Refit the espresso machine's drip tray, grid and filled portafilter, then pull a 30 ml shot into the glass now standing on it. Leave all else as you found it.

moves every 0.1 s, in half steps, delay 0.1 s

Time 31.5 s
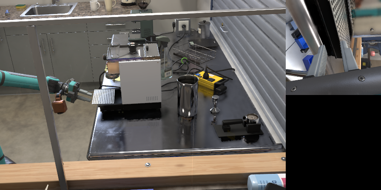C528 R418728666594533492533406500027

R519500493506474511500
R536498500
R545498501
R547498501
R547498501
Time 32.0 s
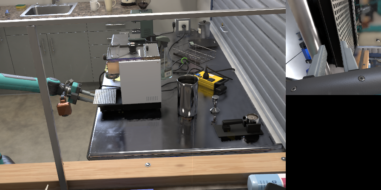C528 R424728666592538504538407501027

R542500500
R538498499
R532498500
R525498500
R517498500
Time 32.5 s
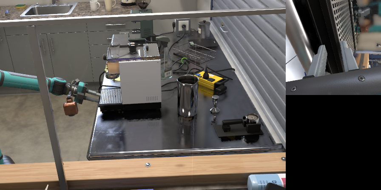C528 R432729666593538504538407501027

hold
hold
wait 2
R498494501
R494492508
R483492536
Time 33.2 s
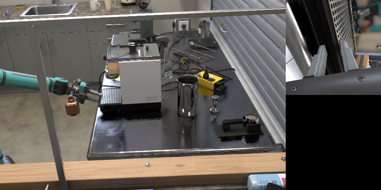C528 R433728666592538504538407501027

R471498563
R473504562
R483508542
R498506518
R508502504
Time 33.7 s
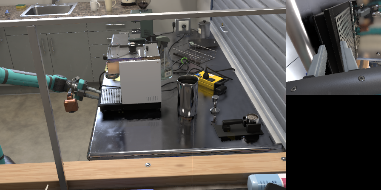C528 R429729675592538504538407501027

R513500502
R515498499
hold
R506498498
hold
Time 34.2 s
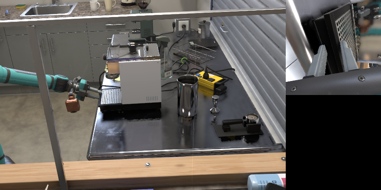C528 R432729676592538504538407501027

hold
hold
R480484498
R463470498502500499540
R449458494515506499540
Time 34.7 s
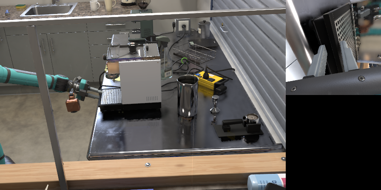C528 R430728676592538504538407501033

R449456493530514500540
R464464489556526502526
R483472487578536505500
R495476485592544504500
R500478483599546504500
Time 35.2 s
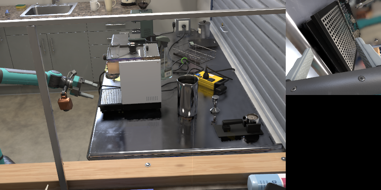C528 R424721674592538502536415462081

R500480483601548505500
R502480482601548505500
R503480484601548505500
R503480484601548503500
R503480484601548503500
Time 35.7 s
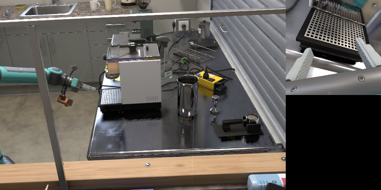C528 R425718671591541499516462409081

R503480484601550503500
R504480486600550501500
R502482487600550501500
R502482487600550501500
R502482487602550500500
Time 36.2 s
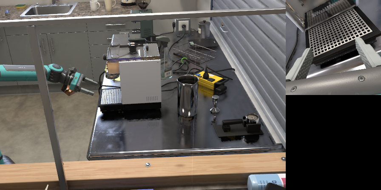C528 R426715668590544497483528405081

R502482487602550500500
R504482488600550501500
R502482489600552501500
R502482489600552501500
R502482489600552501500
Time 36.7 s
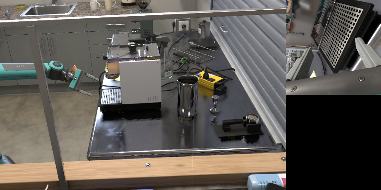C528 R426712666588547497457578454081

R502480487600552501500
R502480487600552501500
R502480489600552501500
R502482489600552501500
R502482489598552502500
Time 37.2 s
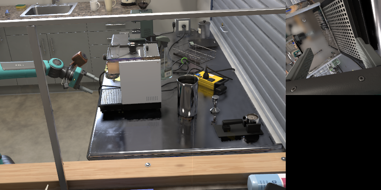C528 R427708664587550499452583529081

R502480489598552502500
R502478489598554502500
R503478490600554501500
R503480490594550503500
R501486491568538501500
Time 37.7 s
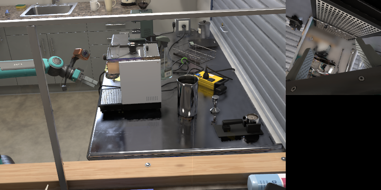C528 R428705662586551503473542587081

R500492494539522501500
R499496498
hold
hold
hold
R528484454500510500482
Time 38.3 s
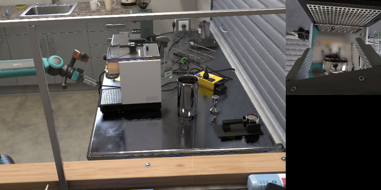C528 R428704661586551503481526595081

R559472407500520500500
R586460364501528502500
R593454349501532502500
R593452342500532500500
R595450342502530499500
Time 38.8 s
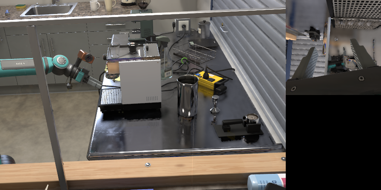C528 R441699642585552492494525597063

R602456350502528499500
R612460359501526504500
R629470378500526506500
R643476395497524510500
R657482411496520512500
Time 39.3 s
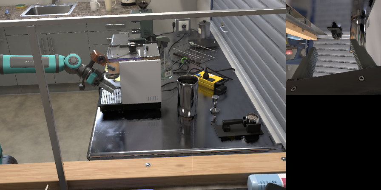C528 R463691615581555478510524597063

R664484424496516512500
R668488430496512512500
R670492436497510510500
R671500438499506509500
R671506442500502506500
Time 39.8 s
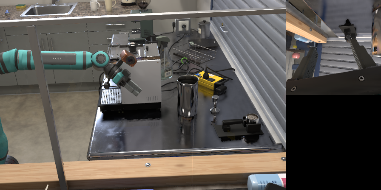C528 R495689601573561469517527595063

R672512446500500506500
R671516449501498504500
R673524456502496506500
R673532461502494506500
R672540471501490504500
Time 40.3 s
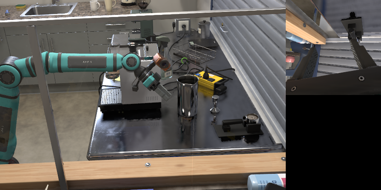C528 R529693591570565470515527595063

R672548478501488504500
R669554487503486501500
R668560496503484501500
R667568505503482501500
R665572512500480500500
